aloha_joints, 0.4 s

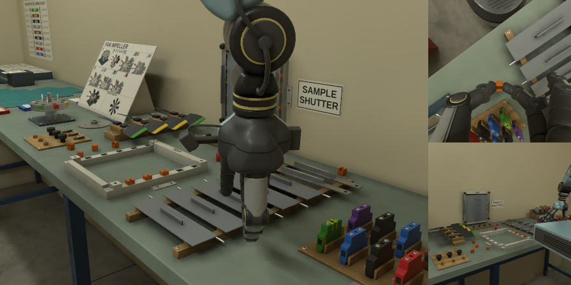R joints 56 33 25 117 -12 33 -87, 543 -302 923, 6 10 -99, 45 89 12, 8, tips 0 -18 175, 30 103 173, 0 14 177, -30 101 174. Torso joints 522. Camera 214 -790 1225, 46 84 -29, 88 -48 0
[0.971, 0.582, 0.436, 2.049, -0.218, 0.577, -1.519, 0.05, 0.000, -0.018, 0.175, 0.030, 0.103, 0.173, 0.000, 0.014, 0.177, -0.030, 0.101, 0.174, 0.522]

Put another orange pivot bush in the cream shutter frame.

[0.750, 0.464, 0.316, 2.155, -0.079, 0.494, -1.014, 0.00, 0.000, -0.008, 0.171, 0.030, 0.101, 0.174, 0.000, -0.001, 0.171, -0.030, 0.096, 0.176, 0.522]
